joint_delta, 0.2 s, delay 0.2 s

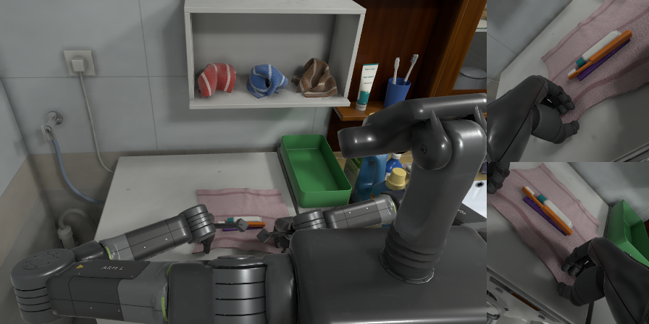R joints 73 8 -96 113 30 -95 96, 370 80 16, 4 0 -100, 99 15 4, 19, tips 15 30 124, 21 64 125, 4 64 125, -12 64 121, -28 67 109. L joints 46 75 -65 132 32 -63 67, 393 284 16, 4 0 -100, -100 1 -4, 19, tips 15 -29 124, 21 -63 126, 4 -64 125, -12 -64 122, -27 -67 109. Torso joints 294. Base. Camera -301 249 786, 81 -7 -58, -6 -100 3

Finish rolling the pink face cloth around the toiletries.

R499500499499501501500488t500506500i500492500m500491500r500491500l500493500 L499500499499501500499485t500492500i500509500m500509500r500510500l500509500 B500500500
